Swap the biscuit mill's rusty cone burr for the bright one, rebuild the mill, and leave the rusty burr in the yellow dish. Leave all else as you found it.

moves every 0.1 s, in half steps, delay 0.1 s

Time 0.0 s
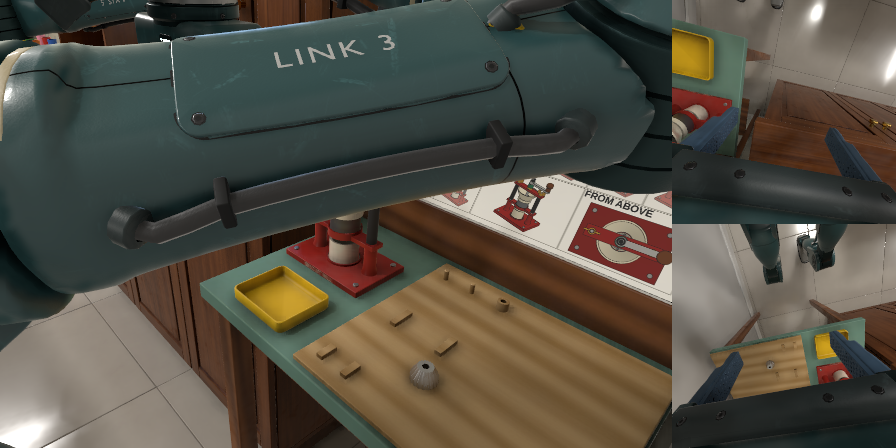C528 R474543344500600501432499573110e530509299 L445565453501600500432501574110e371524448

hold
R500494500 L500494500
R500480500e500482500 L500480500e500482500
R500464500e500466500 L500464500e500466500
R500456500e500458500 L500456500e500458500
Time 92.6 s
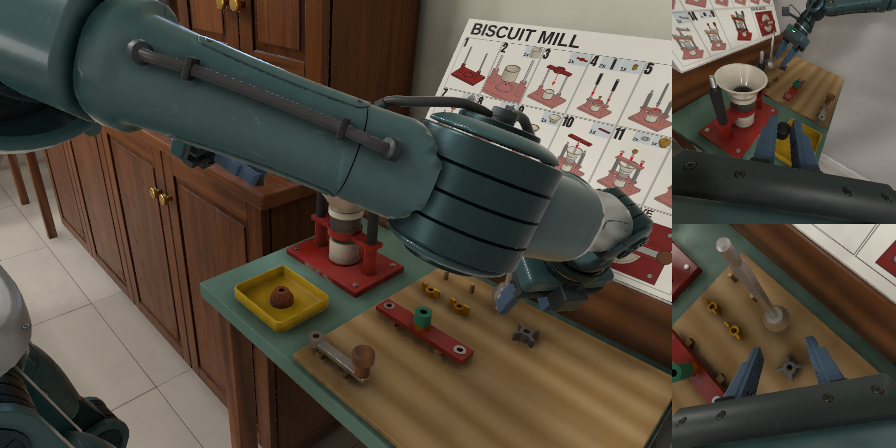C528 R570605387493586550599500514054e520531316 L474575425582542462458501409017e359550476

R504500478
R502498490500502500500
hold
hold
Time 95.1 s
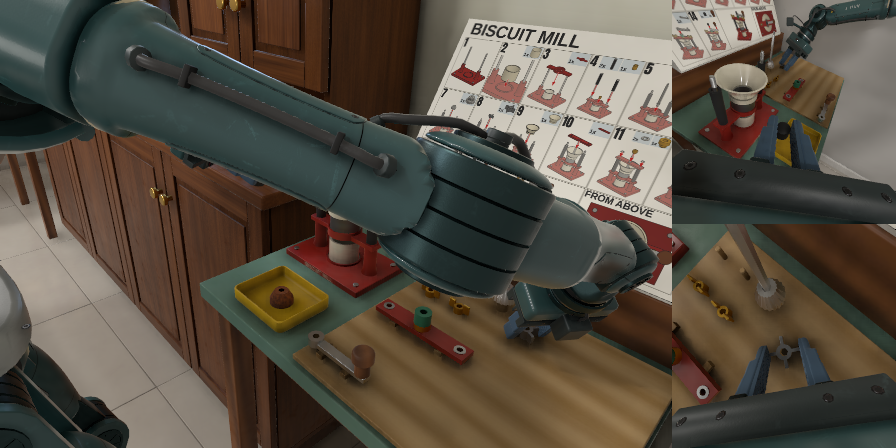C528 R570611383494586550599500513037e519534315 L474575425582542462458501409017e359550476

R502408505
R500396509e508450479
R498394513
R497398521
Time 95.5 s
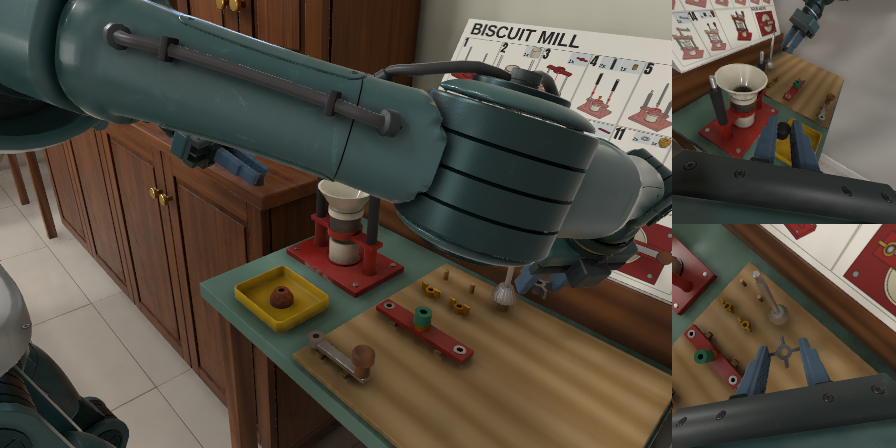C528 R570590384494586550599499513037e520525309 L474575425582542462458501409017e359550476

R495408529
R493434548
R488466563
R488492558
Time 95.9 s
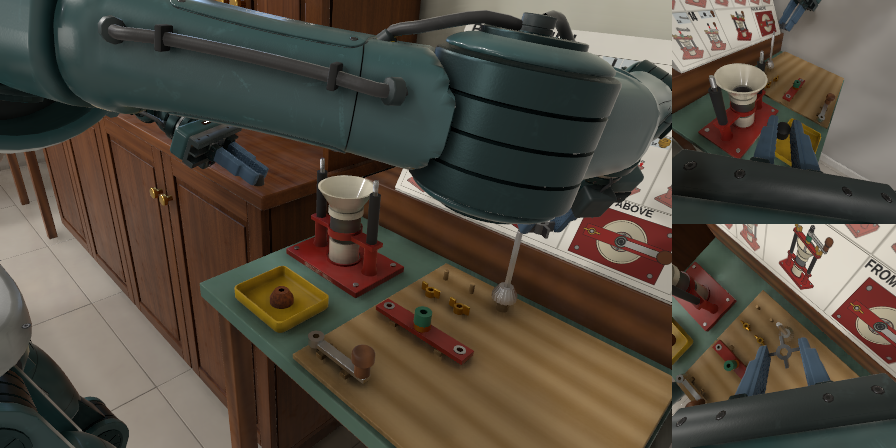C528 R569573390494586550599500514037e521519310 L473575425582542462458501409017e359550476

R491504542
R497504521
R499502506
hold
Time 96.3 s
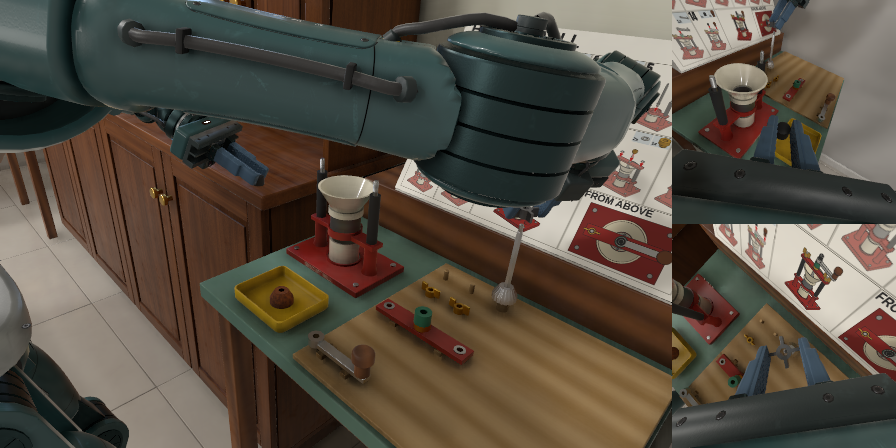C528 R567573399493586550599500513037e522520316 L474575425582542462458501409017e359550476

hold
R500508500500502500500
R500516500
R500518500500502500500
R500518500
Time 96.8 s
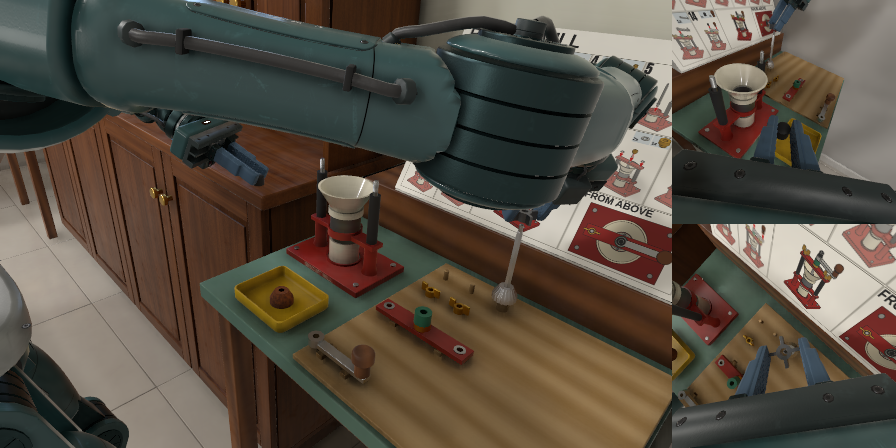C528 R567575399494586550599500513037e522520316 L474575425582542462458501409017e359550476

R500518500
R500518500
R500516500
R500514500
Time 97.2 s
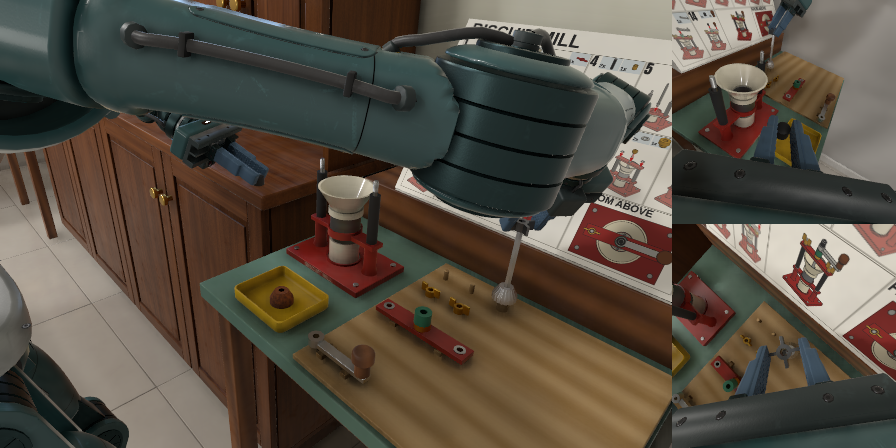C528 R567578400494586550599500512037e522522316 L474575425582542462458501409017e359550476

R500508500
hold
hold
R500516500
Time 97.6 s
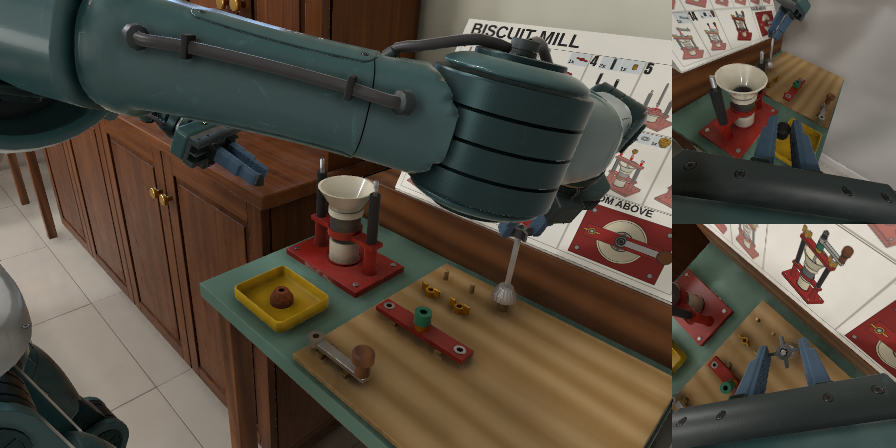C528 R567581400494586550599500512037e522522317 L474575425582542462458501409017e359550476

R498538499
R498560499
R500572500
R500570500
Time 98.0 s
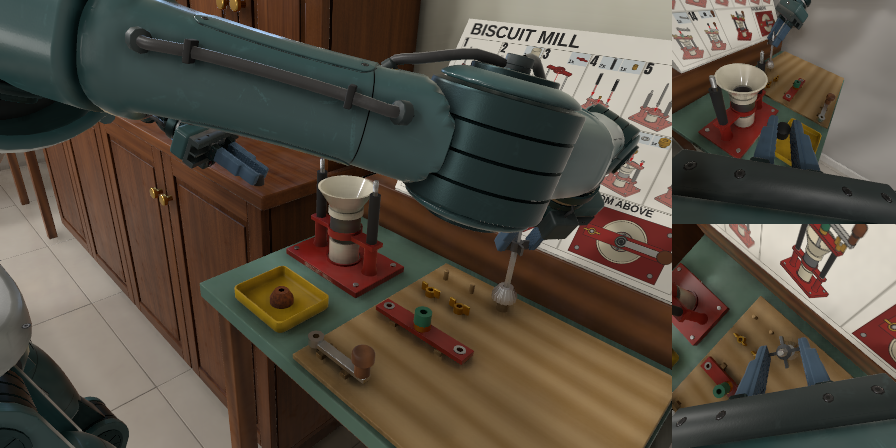C528 R567588400494586550599500512037e522525318 L474575425582542462458501409017e359550476

R498558499
R498540499
R500526500
hold
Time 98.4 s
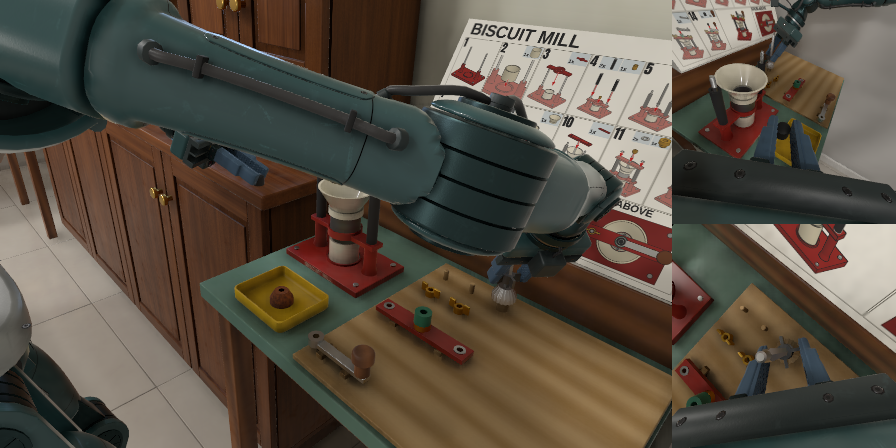C528 R567601400494586550599500512037e521531321 L474575425582542462458501409017e359550476

hold
R499502497498500499500
hold
R500502500
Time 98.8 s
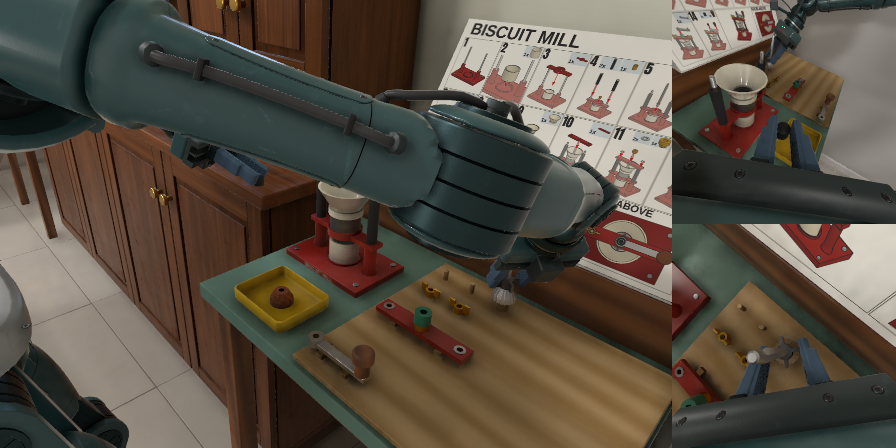C528 R567602400495586550599499512037e521531321 L474575425582542462458501409017e359550476

hold
R500502500500500500515
hold
R500500500
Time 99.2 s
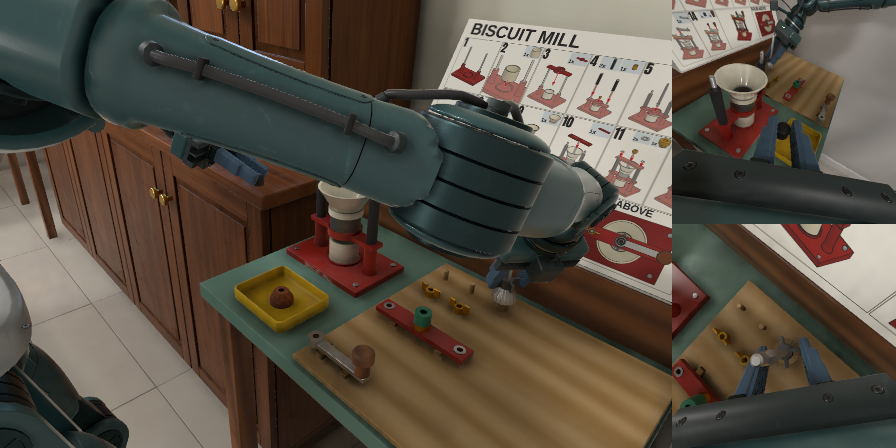C528 R567602400495586550599499512043e521532321 L474575425582542462458501409017e359550476

hold
R500498500
R502486501
R502468501
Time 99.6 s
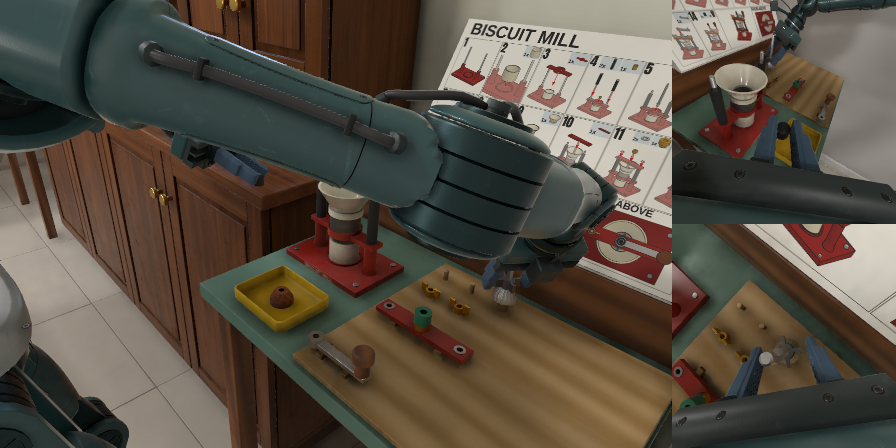C528 R567602400495586550599499512052e521532321 L474575425582542462458501409017e359550476

R500460500496494500500
R498462499490488498478
R499470502483482494500
R499478502479480492500
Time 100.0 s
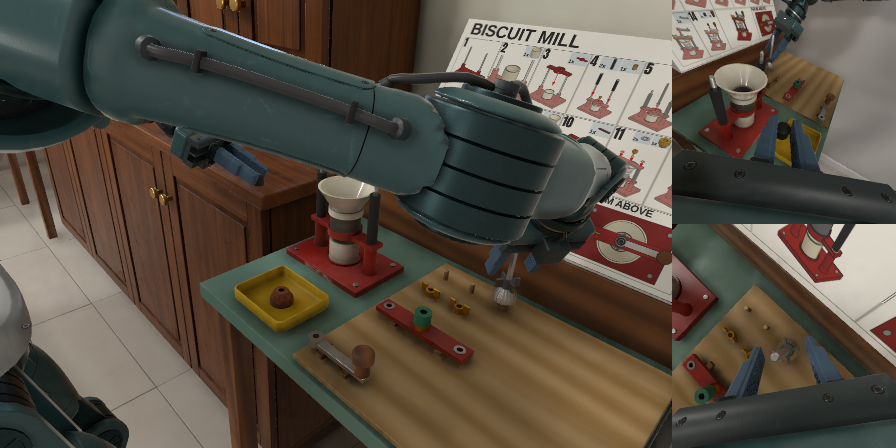C528 R567595399494588547599499516052e522528321 L474575425582542462458501409017e359550476

R499486502477478492500
R501492498477476492500
R500494500477474492500
R500494500477476492500
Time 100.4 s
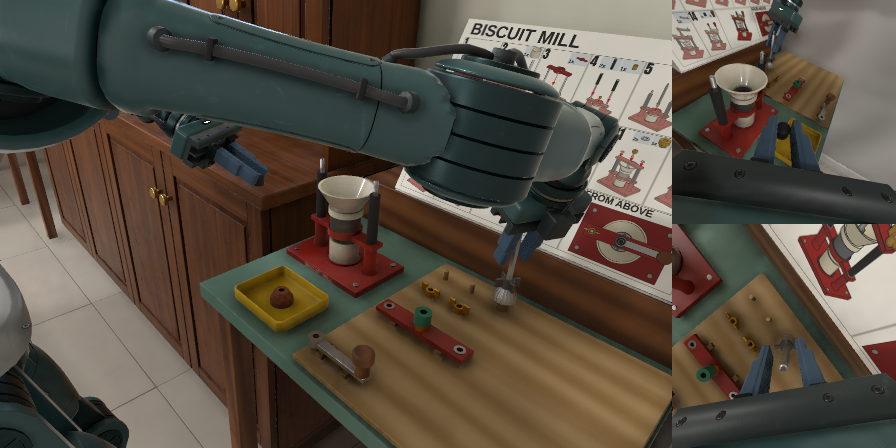C528 R567592400493595531594496533030e523525327 L474575425582542462458501409017e359550476

R501492498478476490500
R501492498478476490500
R500492500477478492500
R502494501479480492500
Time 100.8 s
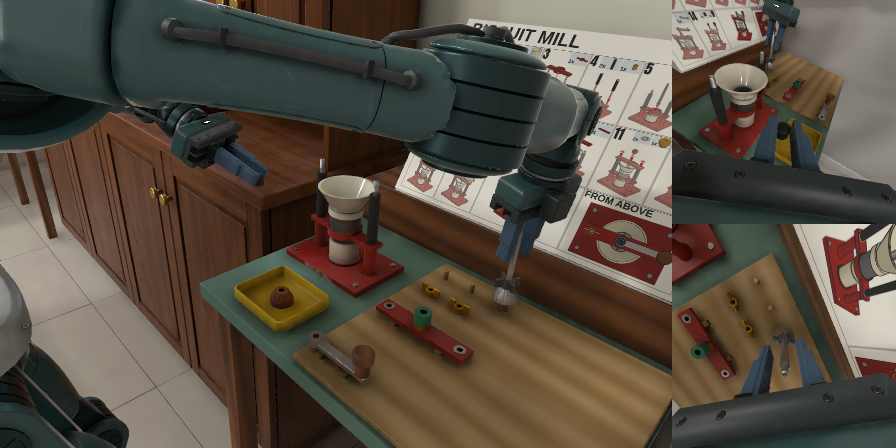C528 R567590399496599514586497550030e523522334 L474575425582542462458501409017e359550476

R502496501483484494500
R500496500489488495500
R500498500495494497500
hold
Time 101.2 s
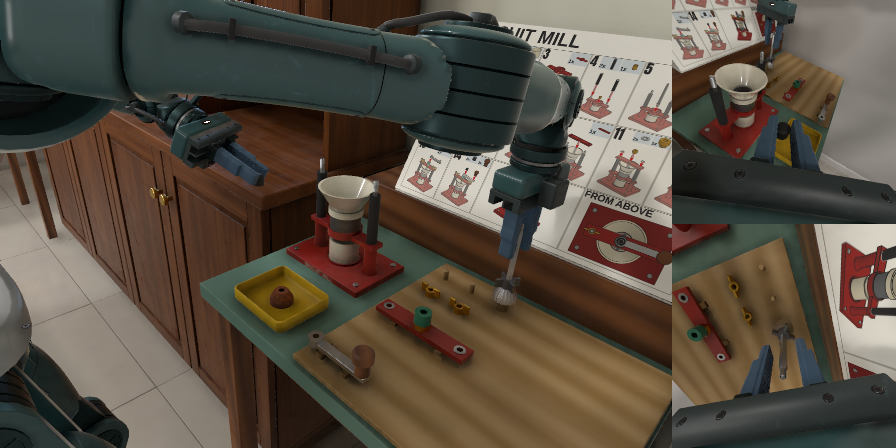C528 R567589399500600501580499561030e523521340 L474575425582542462458501409017e359550476

hold
R500500500500500500470
hold
hold
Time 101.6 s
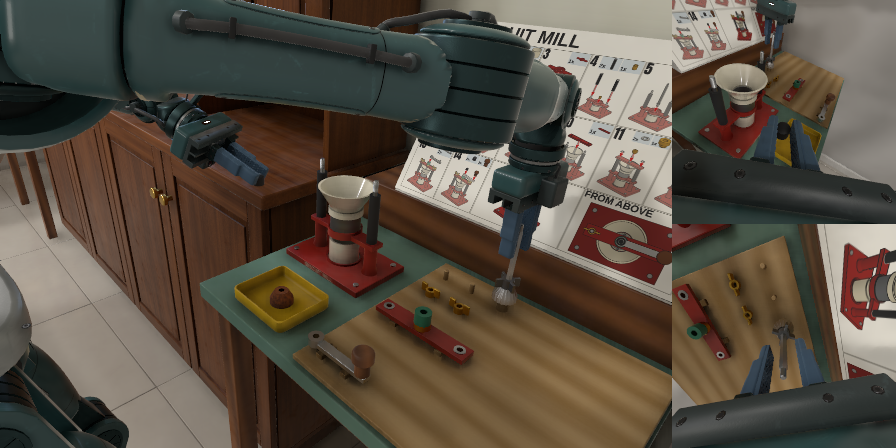C528 R567589399500600500579500561029e523521341 L474575425582542462458501409017e359550476

hold
hold
hold
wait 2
R500482500
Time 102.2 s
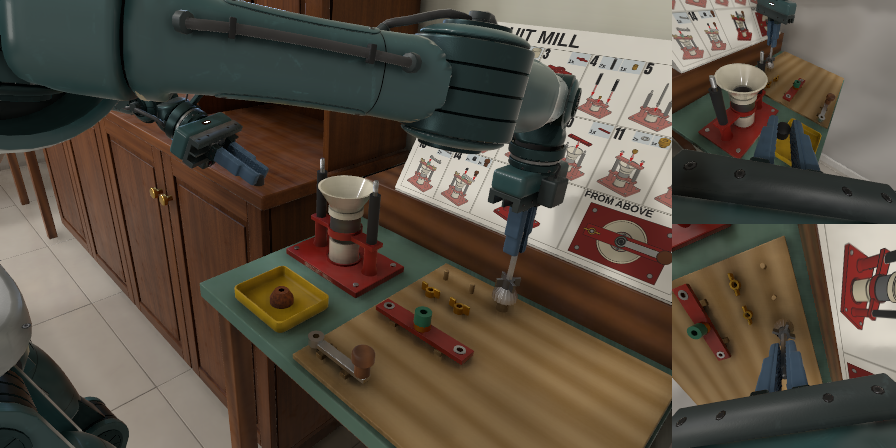C528 R567589399500600500579500561007e523521341 L474575425582542462458501409017e359550476

R499462502
R501438503e503468493
R498418504e505458494
R487404509
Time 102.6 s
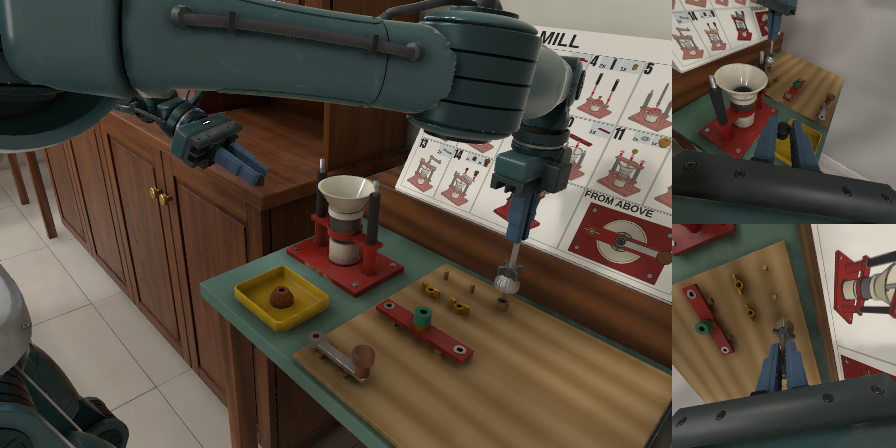C528 R567582400500600500579500561007e524517340 L474575425582542462458501409017e359550476

R474402517500498500500
R455410530
R438424542500496500500
R426440549500494500500
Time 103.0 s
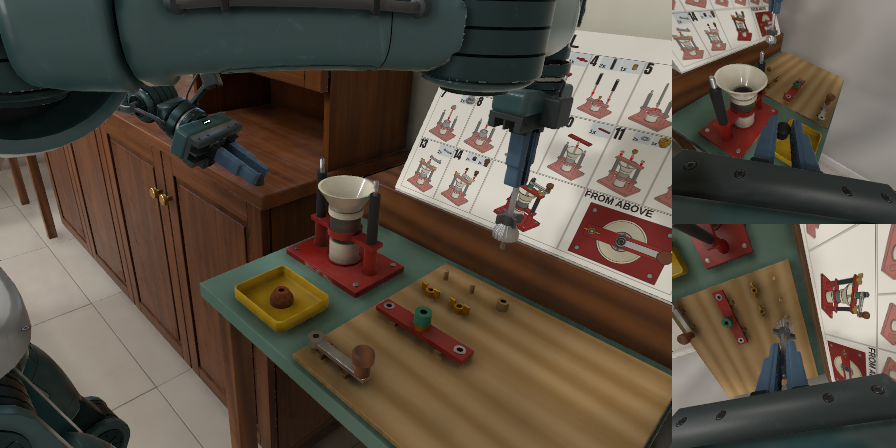C528 R561562403500600500578500562007e524509338 L474575425582542462458501409017e359551476

R420452553502494501500
R415458553502494501500
R414460555
R413462554499496502500
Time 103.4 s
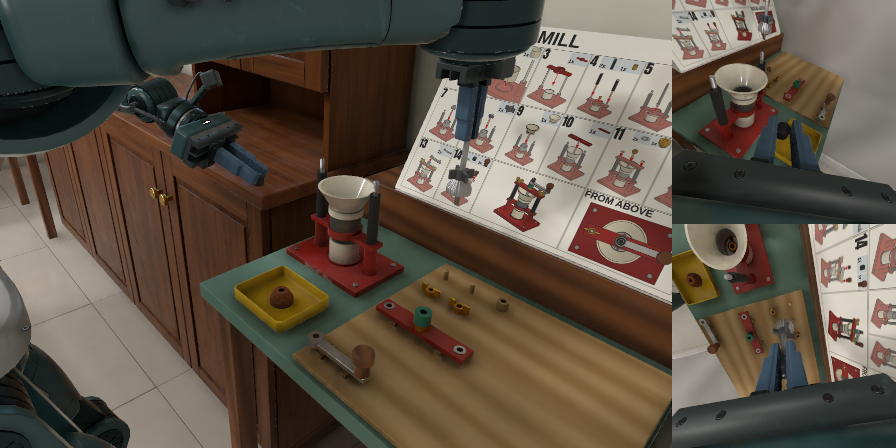C528 R544551414500600501575499566007e524504342 L474575425582542462458501409017e359551476

R411466553500494500500
R408478550
R404490543502498501500
R407504538e489494537
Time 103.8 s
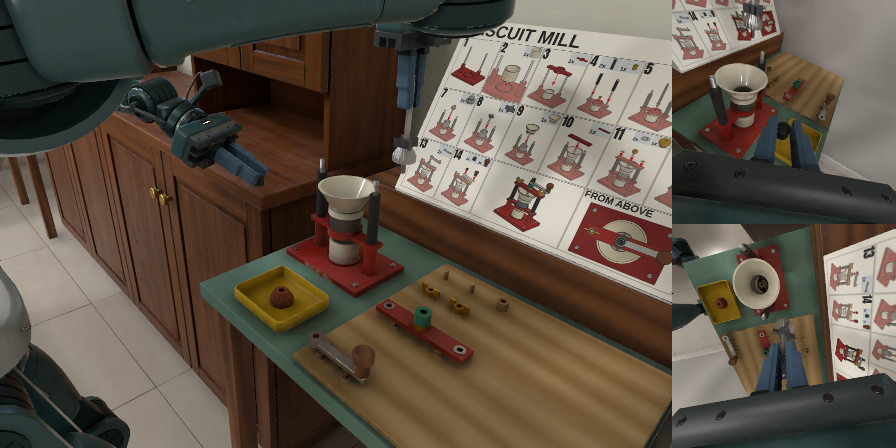C528 R527545424500600500573499568007e521501352 L474575425582542462458501409017e359551476

R417520531e489500537
R444546520e494514522
R472566509
R490560502
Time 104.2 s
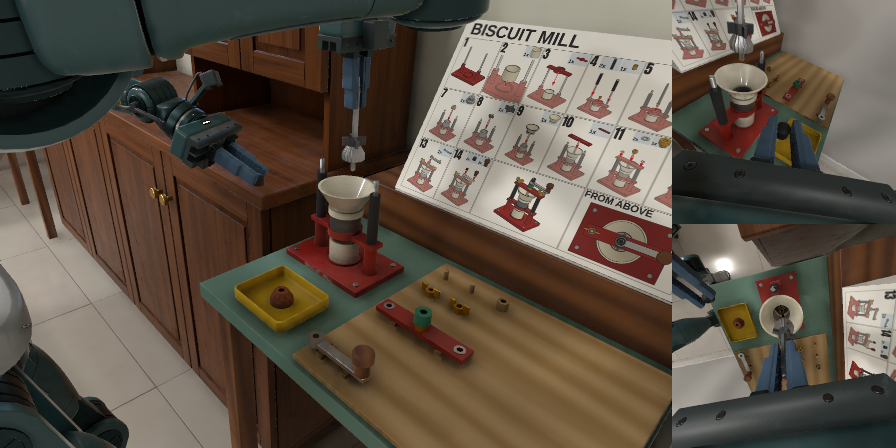C528 R507549432500600501573500568007e519502358 L473575425582542462458501409017e359550476

R498542499
R500520500
hold
R500498500
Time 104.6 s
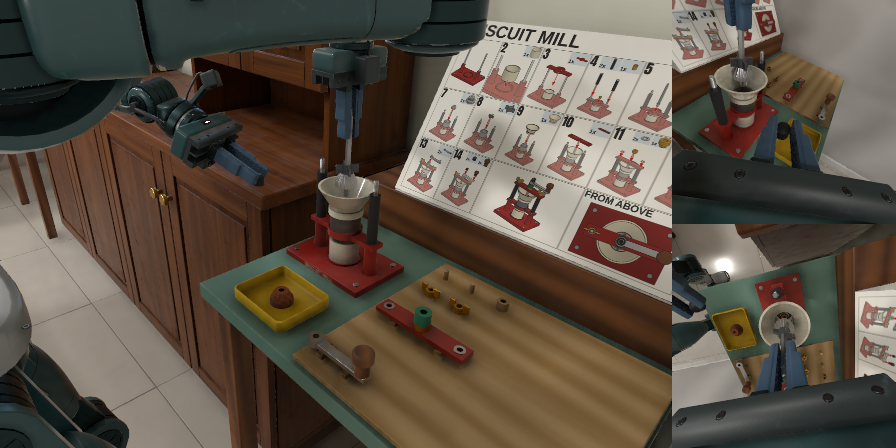C528 R506559432500600501573500568007e520506359 L474575425582542462458501409017e359550476

hold
R500500500
R500514500
R501530498
R501540498
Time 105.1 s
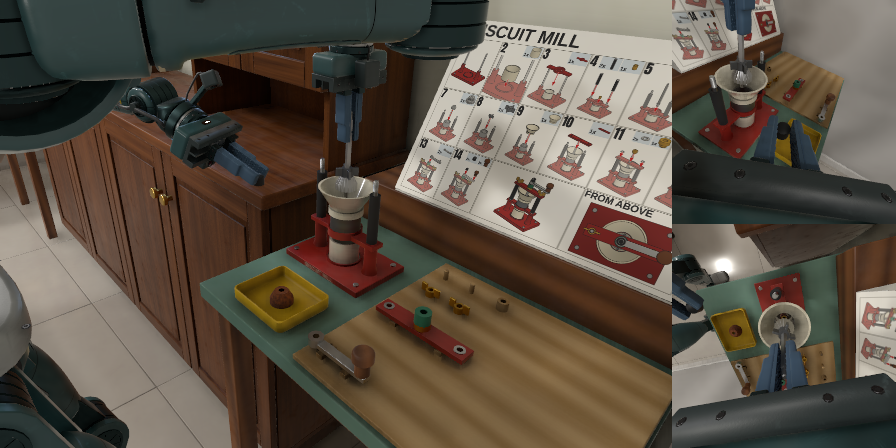C528 R506561432500600501573500568007e520507359 L474575425582542462458501409017e359550476

R500540500
R500534500500498500500
R498530499
R500522500
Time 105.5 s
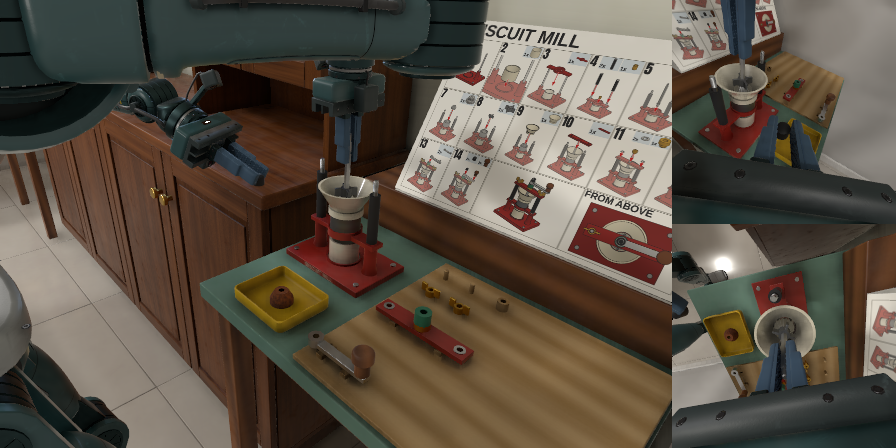C528 R506569432499600501573500569007e520511359 L474575425582542462458501409017e359550476

R500518500
hold
hold
hold
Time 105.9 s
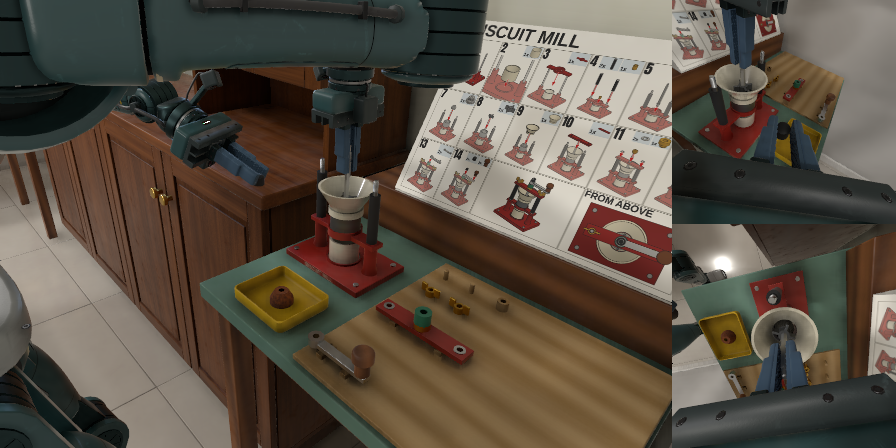C528 R506573432500600501573500569007e520513359 L474575425582542462458501409017e359550476

R498508499
R498518499500500500519
R500514500
R500504500
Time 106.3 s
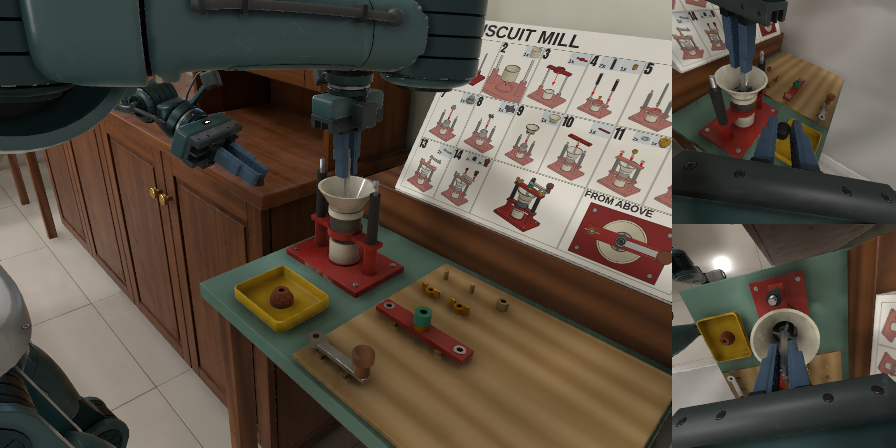C528 R506575432500600501573500569015e519514359 L474575425582542462458501409017e359550476

hold
R500498500
R500482500
R500462500
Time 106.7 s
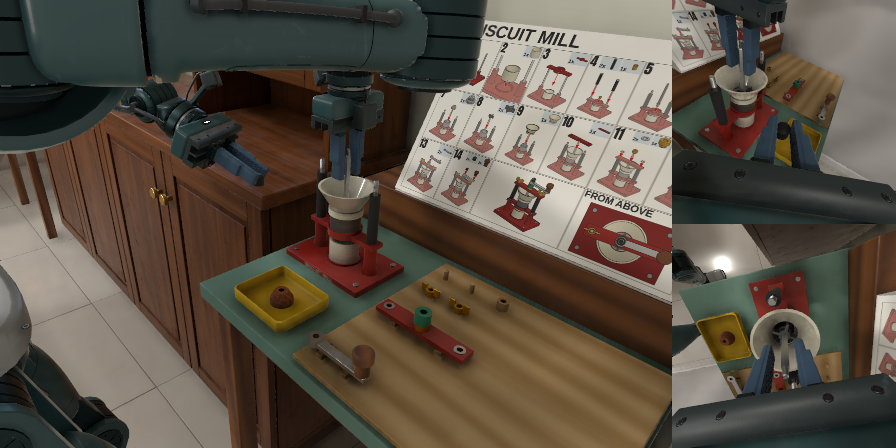C528 R506575432500600501573500569026e519514359 L474575425582542462458501409017e359550476

R503440499
R504430495500502500520
R512446479
R521472459
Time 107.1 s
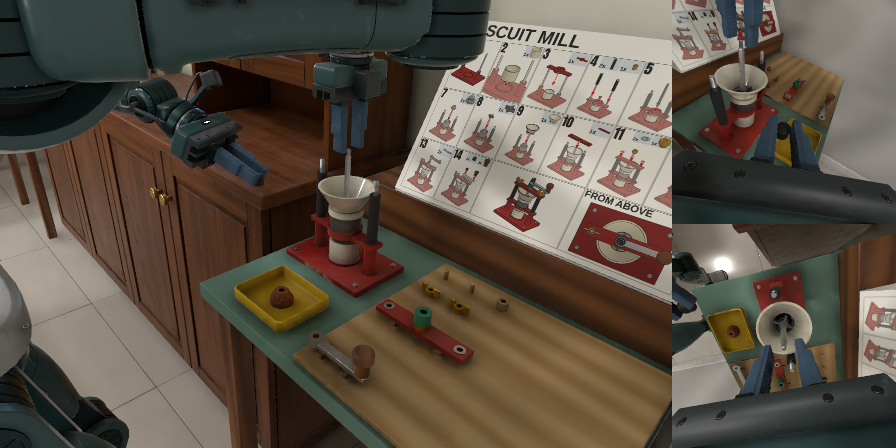C528 R507562431500600501573499568032e520509358 L473575425582542462458501409017e359550476

R535490435
R544500417
R547506409
R548510408497500501500
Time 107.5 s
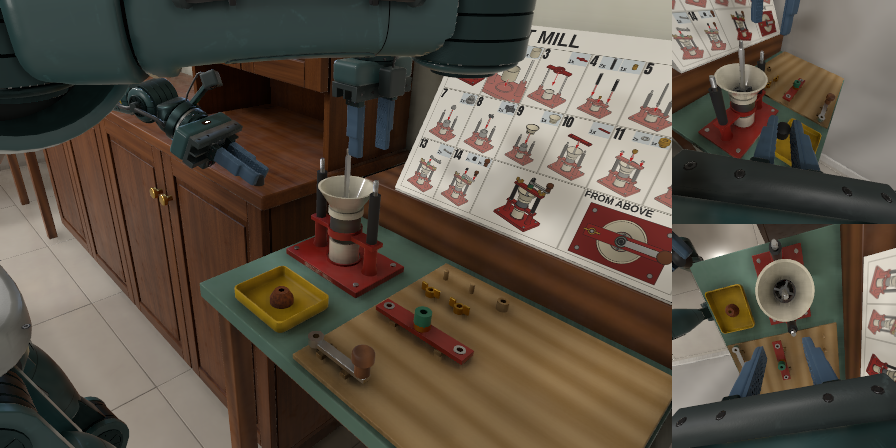C528 R515560416500600501573499568046e523508344 L474575425582542462458501409017e359550476

R546524411
R545540415
R539560426e494514433
R533574438
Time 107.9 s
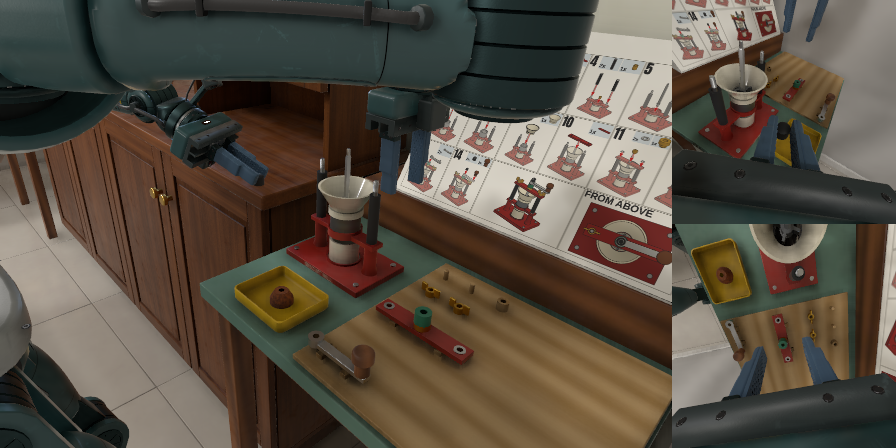C528 R525567397500600500573500568046e524510325 L474575425582542462458501409017e359550476

R527586453
R522594462
R521594466
R519586469
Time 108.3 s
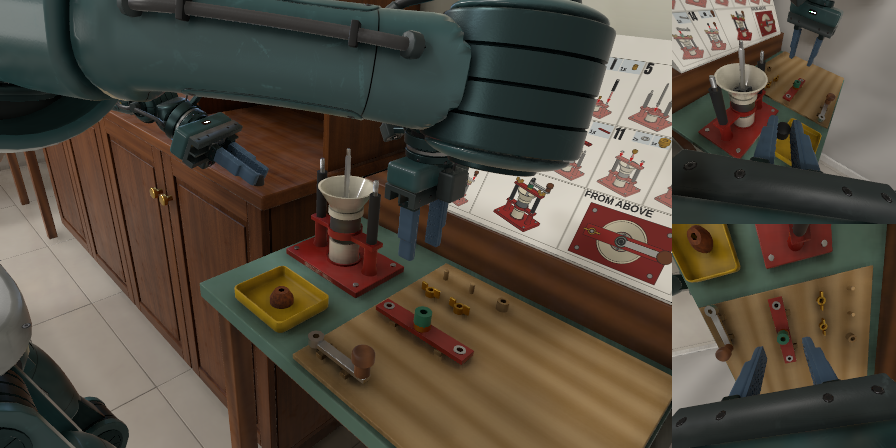C528 R530586388500600500573500568046e523515316 L474575425582542462458501409017e359550476

R515564478
R509540486
R503520493
hold
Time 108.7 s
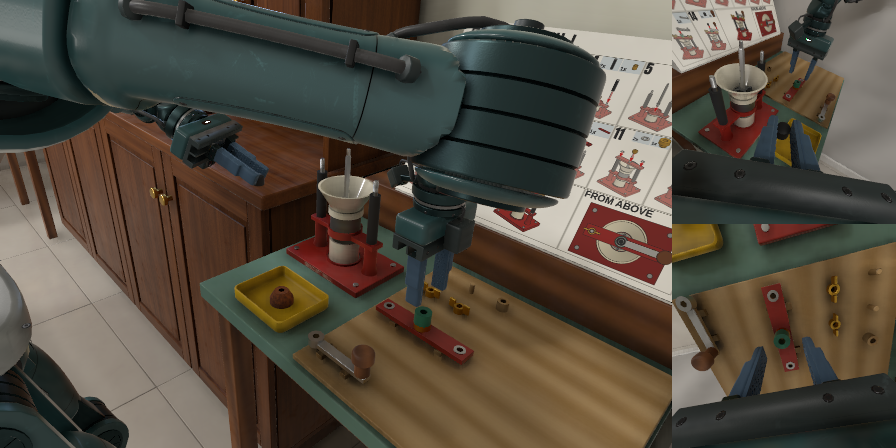C528 R533598383500600500573500568046e522520314 L474575425582542462458501409017e359550476

hold
hold
R500516500
R499534497
R499548497
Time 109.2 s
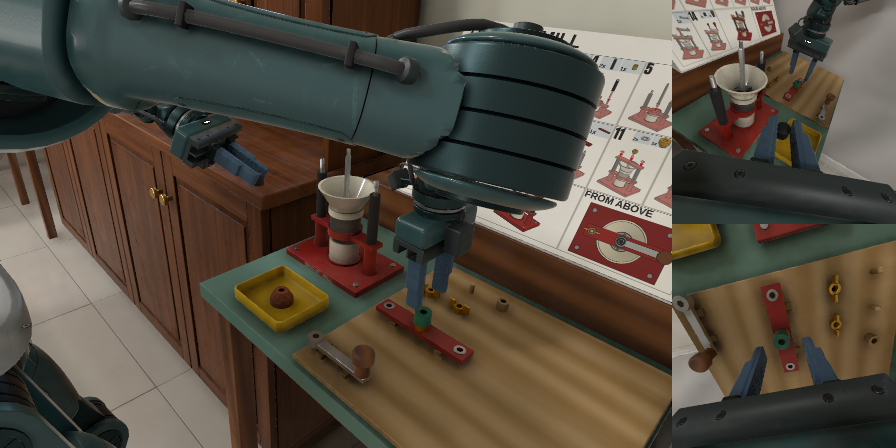C528 R533600383500600500573500568046e522520314 L473575425582542462458501409017e359550476

R499550497
R498544499e502508514
R498532499e501506512
R500516500
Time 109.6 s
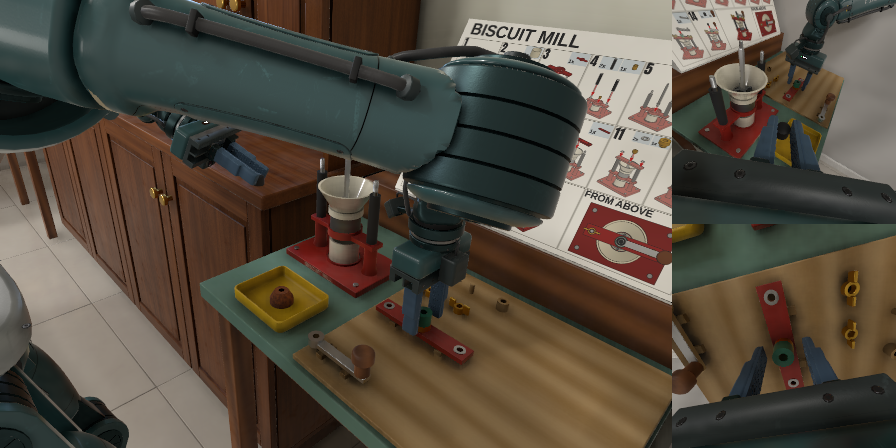C528 R533610383500600500573500568046e522524317 L474575425582542462458501409017e359550476

hold
hold
R500500500500500500460
R502500501500500500460
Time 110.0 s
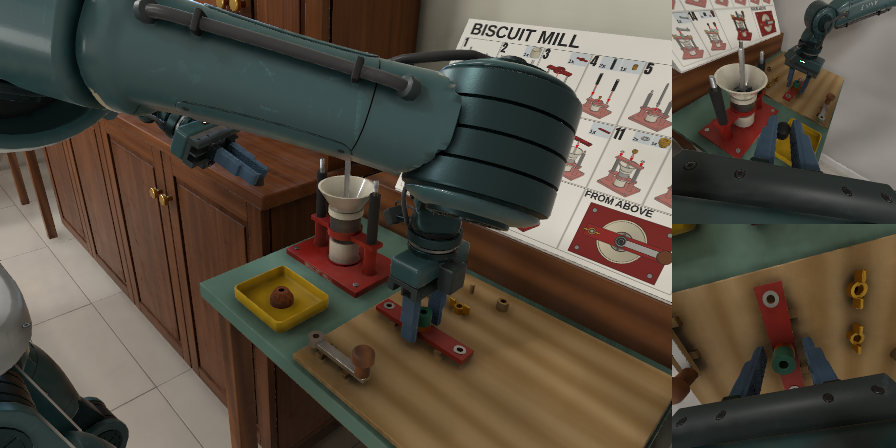C528 R533612383500600500574500568046e522524317 L474575425582542462458501409017e359550476

R500500500500500500460
R500500500500500500465
R500500500
hold
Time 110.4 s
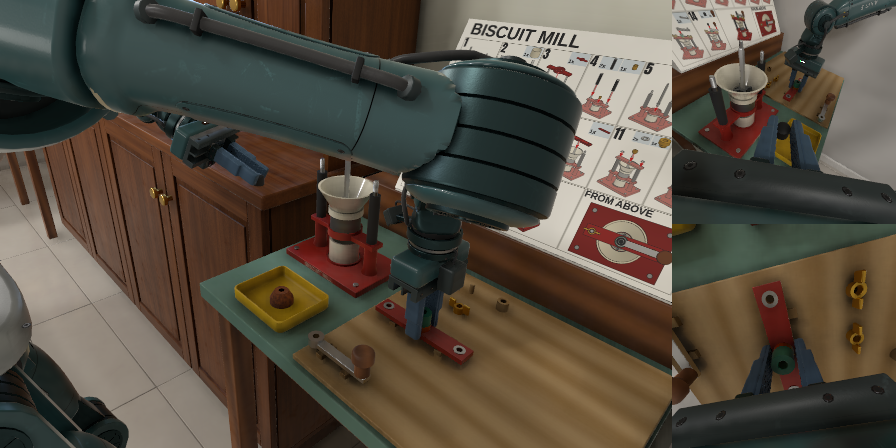C528 R533612383500600500574500568028e522524317 L474575425582542462458501409017e359550476

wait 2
R500486500
R500468500
R502446501
R502430501
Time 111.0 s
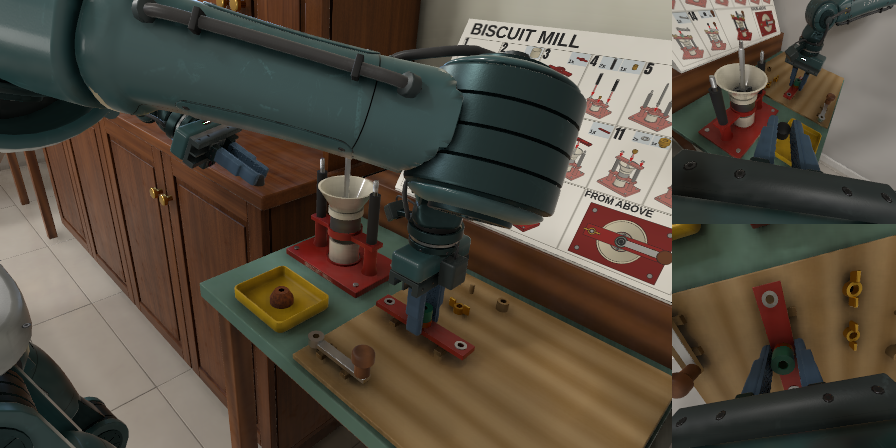C528 R533609383500600500573500568027e522523316 L474575425582542462458501409017e359550476

R501412503
R500402500
R500396500
R501396503
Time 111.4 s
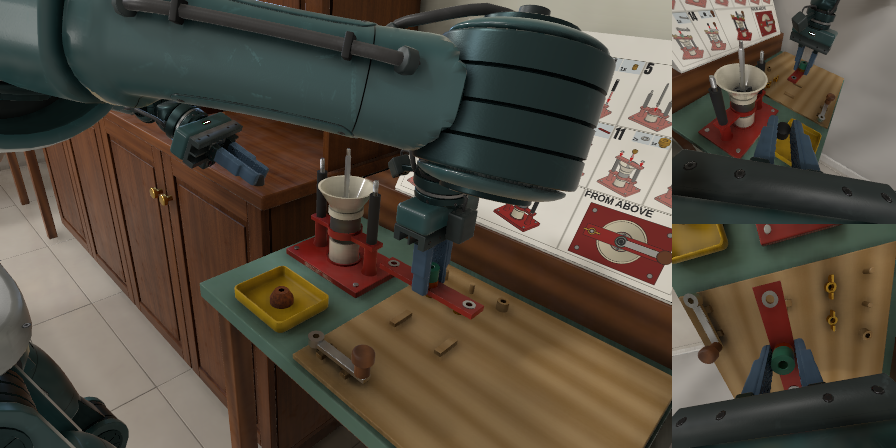C528 R533591383500600500573499568027e522517312 L474575425582542462458501409017e359550476

R500396504
R497400507
R490416522e506472516 Le499500502
R482436538e509474533
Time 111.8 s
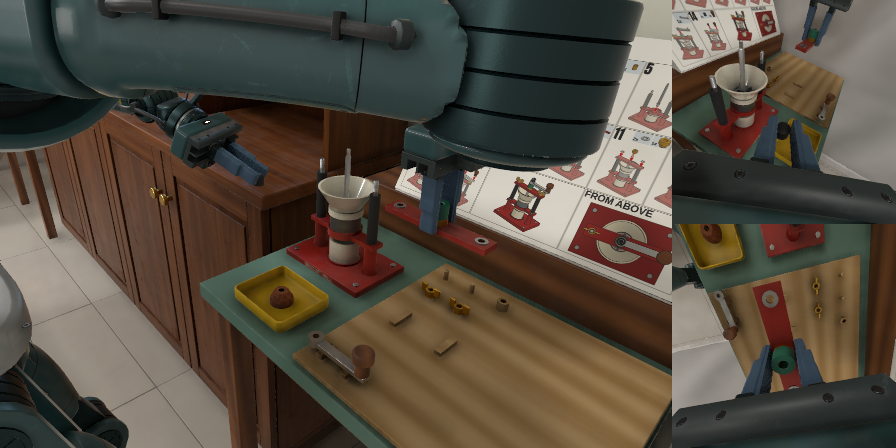C528 R533569383500600500573500568027e522511310 L474575425582542462458501409017e359550476

R470460559
R460478576
R453490586
R449494593
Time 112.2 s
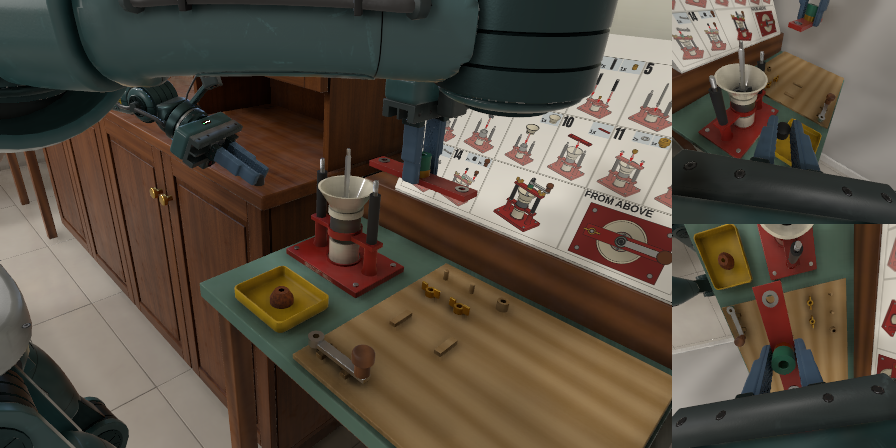C528 R527559395500600500573500568027e524507321 L474575425582542462458501409017e359550476

R449496595503500499500
R450496592
R452496588e489490585
R454496582502500501500
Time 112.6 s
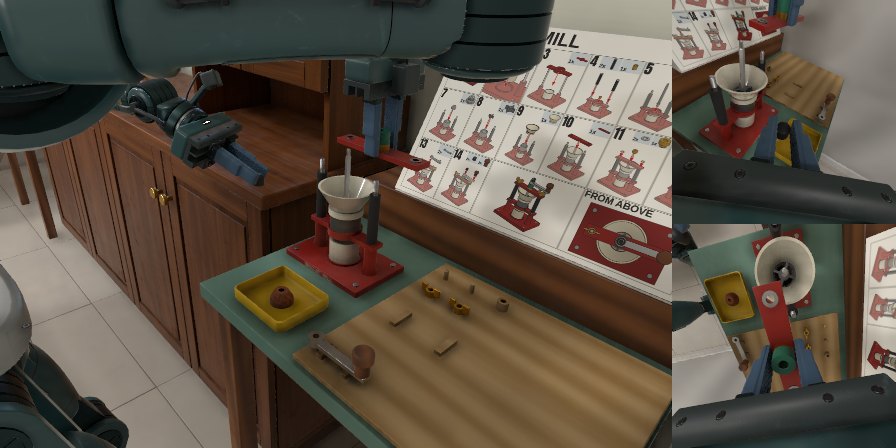C528 R517558413500600500573500568027e524507341 L474575425582542462458501409017e359550476

R464500567
R472506549
R485512528
R494516513
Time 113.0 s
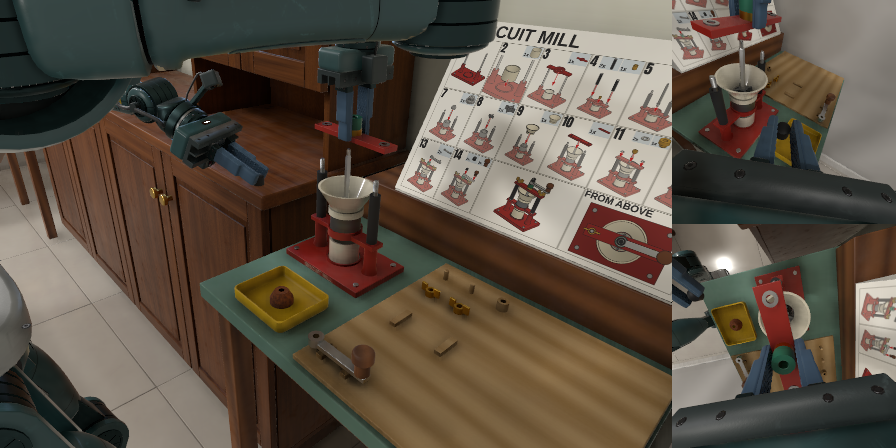C528 R507558430499600501573500568027e520506356 L474575425582542462458501409017e359550476

R498512504
hold
hold
hold
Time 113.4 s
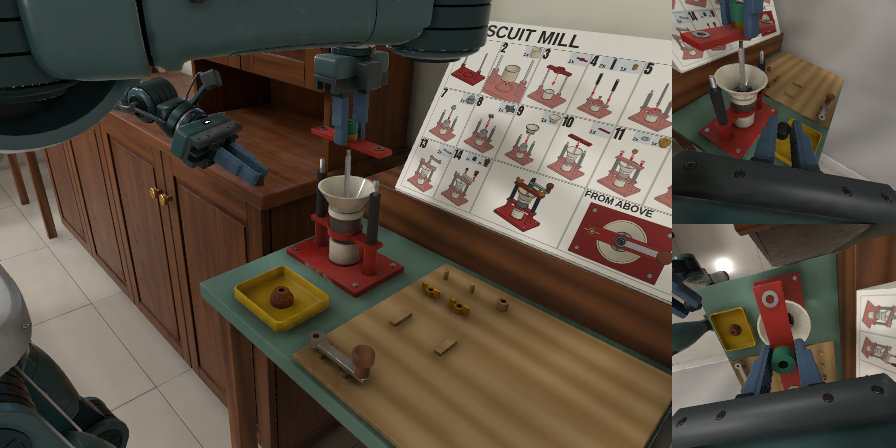C528 R507561431500600501573500568027e520507358 L474575425582542462458501409017e359550476

R500508500
R500518500
R500528500
R500534500
R498536499
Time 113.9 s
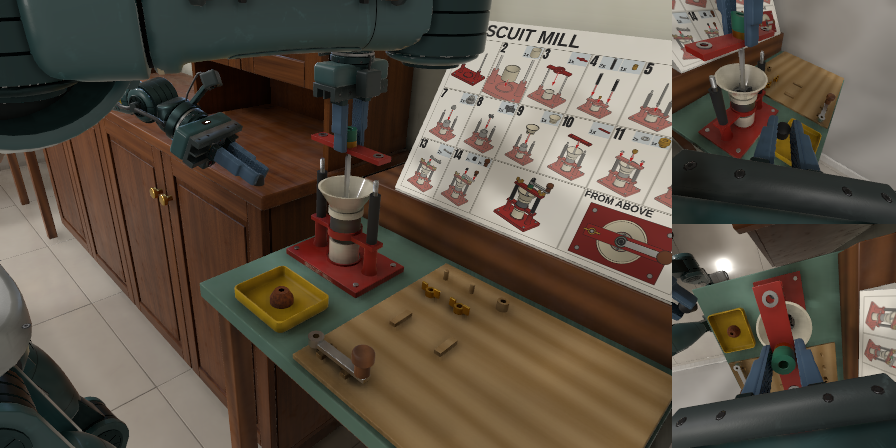C528 R506564432499600501573500568027e520509358 L474575425582542462458501409017e359550476

R498536499
R500530500
R500524500
R500518500
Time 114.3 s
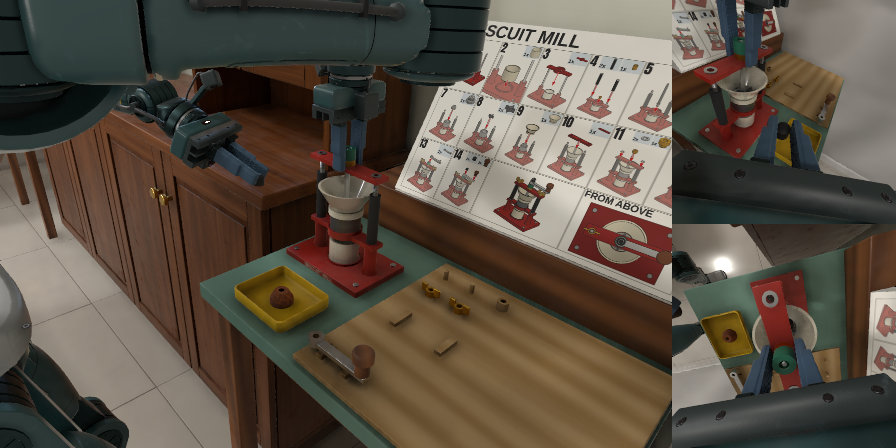C528 R506572432499600501573500568027e520513358 L474575425582542462458501409017e359550476

R500514500
R500512500
R500510500
R498510499
